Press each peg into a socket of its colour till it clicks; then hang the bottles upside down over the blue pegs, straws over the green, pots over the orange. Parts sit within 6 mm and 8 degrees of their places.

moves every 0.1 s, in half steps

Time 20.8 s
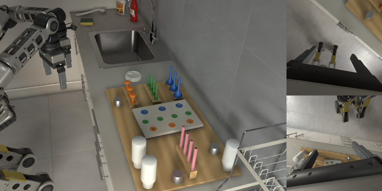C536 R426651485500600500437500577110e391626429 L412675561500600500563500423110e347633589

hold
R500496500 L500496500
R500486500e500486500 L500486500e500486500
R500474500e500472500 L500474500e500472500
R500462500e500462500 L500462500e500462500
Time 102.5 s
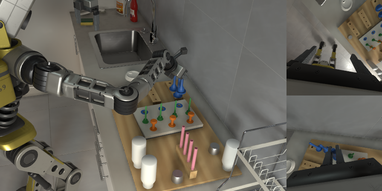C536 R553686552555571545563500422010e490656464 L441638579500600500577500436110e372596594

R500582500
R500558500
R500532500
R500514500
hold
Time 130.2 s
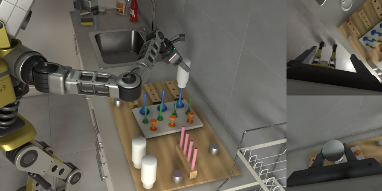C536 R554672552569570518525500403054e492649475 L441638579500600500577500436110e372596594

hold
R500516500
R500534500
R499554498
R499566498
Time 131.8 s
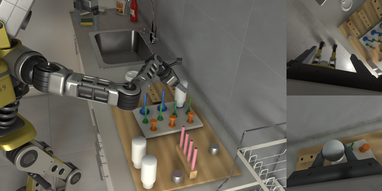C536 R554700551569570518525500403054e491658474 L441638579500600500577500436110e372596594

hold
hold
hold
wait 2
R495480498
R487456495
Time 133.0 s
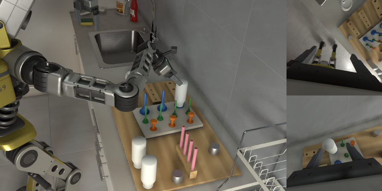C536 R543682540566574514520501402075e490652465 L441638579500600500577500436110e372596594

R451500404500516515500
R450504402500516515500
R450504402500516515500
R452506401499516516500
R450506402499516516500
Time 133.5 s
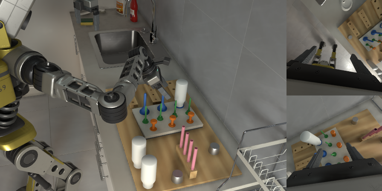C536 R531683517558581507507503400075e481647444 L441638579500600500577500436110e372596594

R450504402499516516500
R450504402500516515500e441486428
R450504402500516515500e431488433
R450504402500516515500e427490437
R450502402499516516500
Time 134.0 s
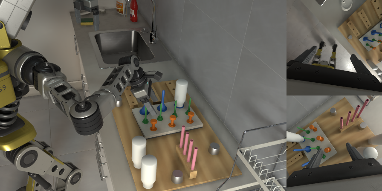C536 R516684488546589499490503401075e463643425 L441638579500600500577500436110e372597594

R449502404500516515500
R449502404500516515500
R450502406499516516500
R455512413498516514500e423498472
R461524425500514513500e434504480
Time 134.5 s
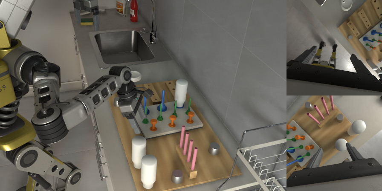C536 R503686463533594493475501403075e440640413 L441638579500600500577500436110e372596594

R476534454501512511500
R490538483499508507500
R499528498
hold
hold
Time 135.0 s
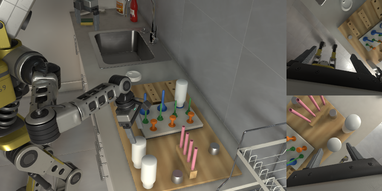C536 R500692459528596491471500404075e435640412 L441638579500600500577500436110e372597594

hold
R504518500
R506538499
R510550498
R510554498
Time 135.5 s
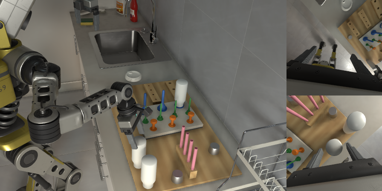C536 R502700459528596491471500404075e436640412 L441638579500600500577500436110e372597594

R510552498e512506503
R508544498e509510500
R504526498
hold
R500500500
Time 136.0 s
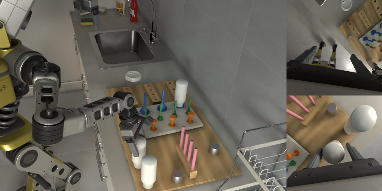C536 R503708459528596491471500404075e439642413 L441638579500600500577500436110e372596594

R500500500500500500478
R500500500
hold
hold
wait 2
R500484500
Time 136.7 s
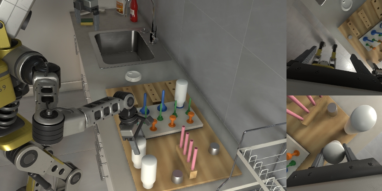C536 R503708459528596491471500404054e439641413 L441638579500600500577500436110e372596594

R500468500
R500448500
R501430502
R503412512e507502501
R507406525500498500500
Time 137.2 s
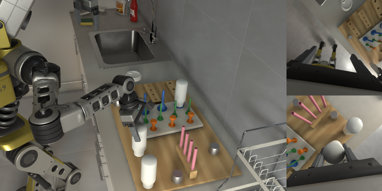C536 R504689460528596491471500404054e438641413 L441638579500600500577500436110e372596594

R519428555500490500500
R528456584501484502500
R532474602501480502500
R533482606500480500500
R533484606499480498500
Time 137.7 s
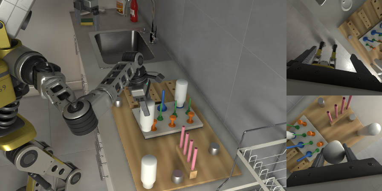C536 R511680481528596496485500401054e460641422 L441638579500600500577500436110e372596594

R533484606499480498500
R532484608500482500500
R532484607502482499500
R532484607502480499500
R533484606500480500500e558514597 Le500500500
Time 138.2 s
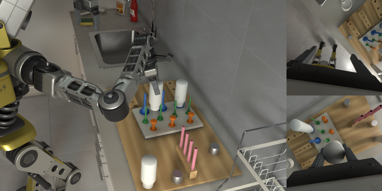C536 R521675513529596501505500400054e482646445 L441638579500600500577500436110e372596594

R533484606500480500500
R533482606501480497500
R530486603501480497500
R529490597502482499500
R523502573500484500500
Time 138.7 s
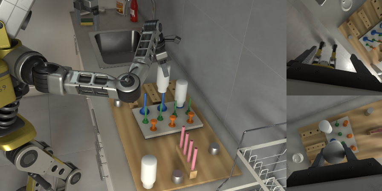C536 R529671538528596506521500402054e492647472 L441638579500600500577500436110e372596594

R515512546501486497500
R507510521501490497500
hold
hold
hold
R500516500
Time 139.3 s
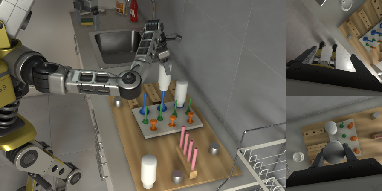C536 R531673544529596508528500404054e493648477 L441638579500600500577500436110e372596594

R500534500
R499554498
R499568498
R499576498
R500574500
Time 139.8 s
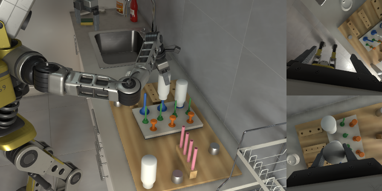C536 R530688544528596508528500404054e492653473 L441638579500600500577500436110e372596594

R500560500
R500546500
R500536500
R500530500
R500518500
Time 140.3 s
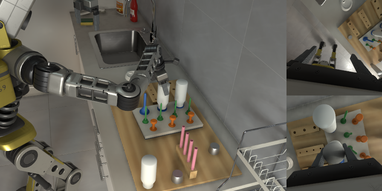C536 R531701544529596508528500404054e491657472 L441638579500600500577500436110e372596594

hold
hold
R500500500501500502521
hold
hold
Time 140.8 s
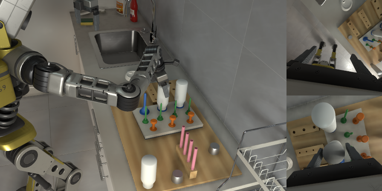C536 R530701544528596508528500404075e491657472 L441638579500600500577500436110e372596594

R500500500
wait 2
R493478499
R487452495
R479424492
R472414482499502498500
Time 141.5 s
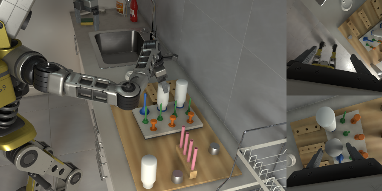C536 R528692543528596508528500404075e491654471 L441638579500600500577500436110e372596594

R474436448498512496500
R481472412498522496500
R485494390497528495500
R486498388499528494500
R484500389499528494500
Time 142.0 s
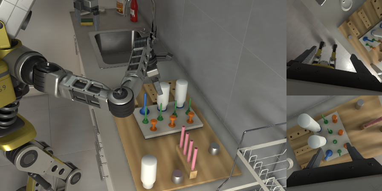C536 R523683523533594502511498401075e486649452 L441638579500600500577500436110e372596594

R484500389497528495500
R484500389497528493500
R486500390498528492500
R486500388497528495500e430478424
R484498389497528495500e426480435
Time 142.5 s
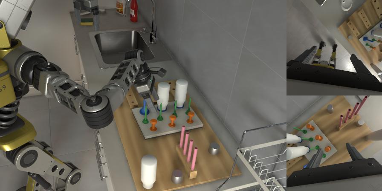C536 R518683493539592492485497401075e469642429 L441638579500600500577500436110e372596594

R484500389499528494500e416478437
R483500387497528495500e416480446
R484498389497528495500
R484498389498528492500
R484500389498528492500
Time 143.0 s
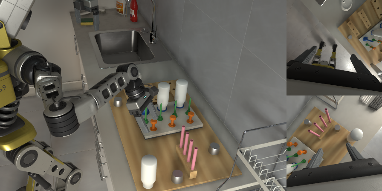C536 R513683463541589480460498408075e445637415 L441638579500600500577500436110e372596594

R485502390497528495500
R485516401497528495500e434504482
R488532422497526495500e452508487
R492544455497518495500
R498544486498510496500
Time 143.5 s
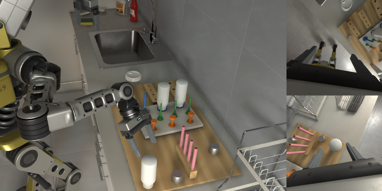C536 R509689437540586468438500422075e430636411 L441638579500600500577500436110e372596594

R500528500
R501510502500502500500
hold
hold
R505518496
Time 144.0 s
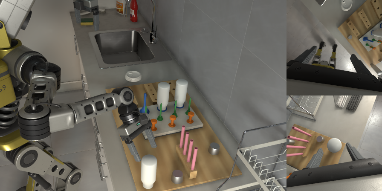C536 R509693437539586467436500423075e431637411 L441638579500600500577500436110e372596594

R509536491
R513548490
R513550490
R513548490
R511540491
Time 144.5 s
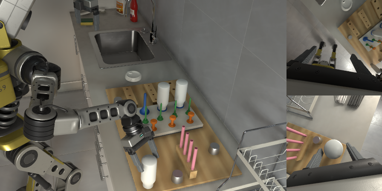C536 R512705434539586467436500423075e434638412 L441638579500600500577500436110e372596594

R505524496
R501508497e497508497
hold
R500498500500500500478
hold
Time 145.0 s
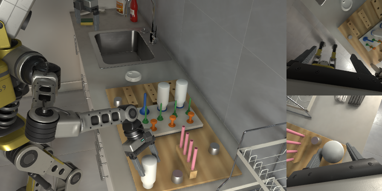C536 R513708434540586467436500423063e435639412 L441638579500600500577500436110e371596594

hold
hold
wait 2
R500486500
R500468500
R500450500
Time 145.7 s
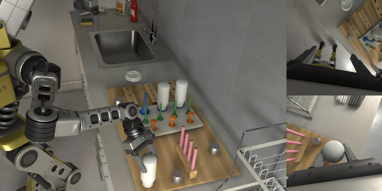C536 R513704434540586467436500423055e434638412 L441638579500600500577500436110e372596594

R500438504
R499436531500492500500
R497442561500482500500
R498458587500476500500e529504506
R499472602500474500500e547510511
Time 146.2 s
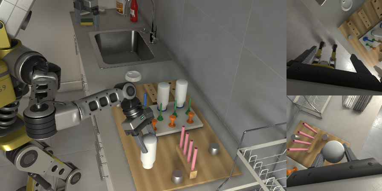C536 R512689445543586472445500417055e436637413 L441638579500600500577500436110e372596594

R498478606500472500500e556508516
R498478606500472500500e563510522
R497478607500472500500
R497478607500472500500
R496478605500472500500
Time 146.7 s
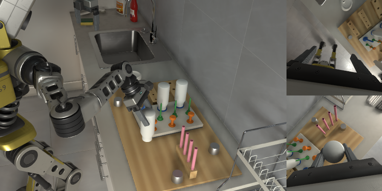C536 R512684471548586482466500406055e453639419 L441638579500600500577500436110e372597594

R496478605500472500500
R497476607500472500500
R497476607500472500500
R497478607503470501500
R497478607503470501500
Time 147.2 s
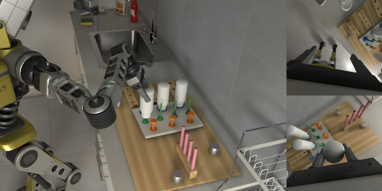C536 R511677503551586497495500400055e474644435 L441638579500600500577500436110e372596594

R494476606500472500500
R494476606499472498500
R495478604500472500500
R496482597500474500500e534504579 Le498500501
R495498571502474499500
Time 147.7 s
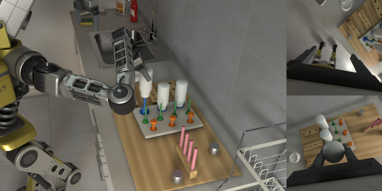C536 R510671531550586510520500402055e488648458 L441638579500600500577500436110e372596594

R497510541502478499500
R499512516500486500500
hold
R500502500
hold
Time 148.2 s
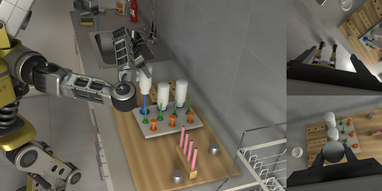C536 R510673537549586516531500405055e489649460 L441638579500600500577500436110e372596594

hold
hold
R502514499
R502534499
R502554499
R500566500
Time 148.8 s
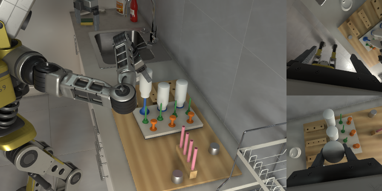C536 R510679537549586516531500405055e488650458 L441638579500600500577500436110e372596594

R498574501
R498572501
R499560498
R499546498
R500536500
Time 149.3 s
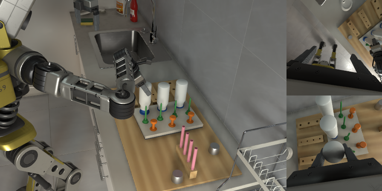C536 R510696537549586516531500405055e487654456 L441638579500600500577500436110e372596594

R500528500
R500516500
R500506500
hold
hold
R500498500500500500520
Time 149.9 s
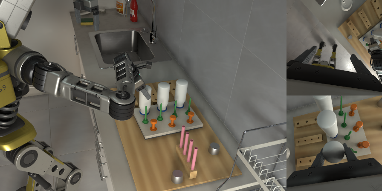C536 R510701537549586516531500405055e487655456 L441638579500600500577500436110e372596594

hold
hold
hold
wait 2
R493478499
R487454495
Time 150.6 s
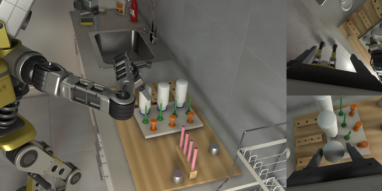C536 R510700537549586516531500405075e487654456 L441638579500600500577500436110e372596594

R484426490
R486410484500502500495
R502424466501514502500
R523452445502526504490
R542478430500534504500
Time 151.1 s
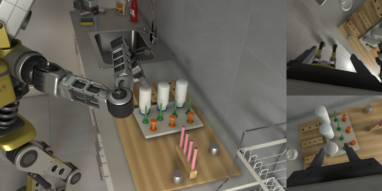C536 R508681531549586513524501403063e486650453 L441638580500600500577500436110e372596594

R553494423500536504493
R555502419500538504500
R555502419500538504493
R555502419502538504500
R555500419502538504493
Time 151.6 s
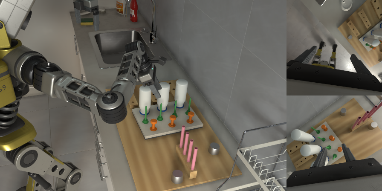C536 R522680510547588497490502400049e480646442 L441638579500600500577500436110e372596594

R554500420500538504500
R554500420500538504493
R554502420500540504500
R553504423500538504494
R545514431500536504500
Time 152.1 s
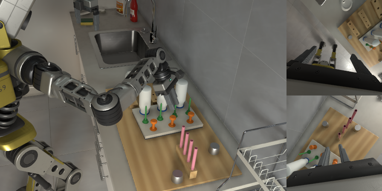C536 R538680486538591481452501412029e477645438 L441638579500600500577500436110e372596594

R537528441502534504500
R523540463501526502500
R510542484500516500500
R503528497
hold
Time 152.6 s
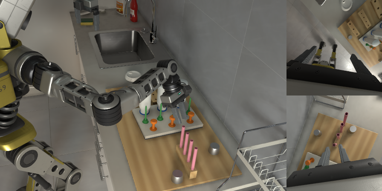C536 R543689477531591474436501423029e477645438 L441638579500600500577500436110e372596594

hold
hold
R504514498
R508528494
R511540491
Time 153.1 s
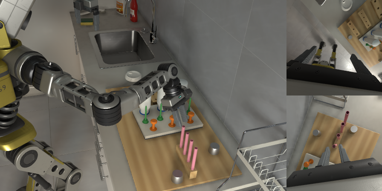C536 R544693476531591474436500423029e477645438 L441638579500600500577500436110e372596594

R511544491
R509542491
R508534494
R505520497
R502506499
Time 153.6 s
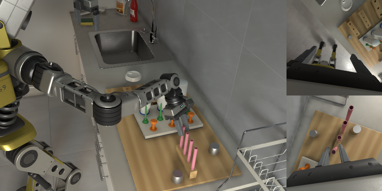C536 R546701475531591474436500423029e477646439 L441638579500600500577500436110e372596594

hold
R500498500498500501482
hold
R500500500500500500500
R498500501500500500497
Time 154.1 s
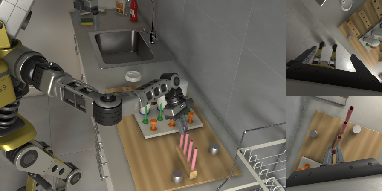C536 R546701475531591474436500423012e478646439 L441638579500600500577500436110e372596594

hold
hold
R500500500
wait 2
R500484500
R500466500
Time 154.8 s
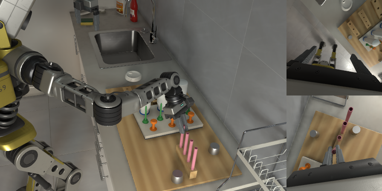C536 R546700475531591474436500423011e478646439 L441638579500600500577500436110e372596594

R500444500
R502426504
R506420522
R510426546500496500500
R517442571500482500500e534510555 Le500500500
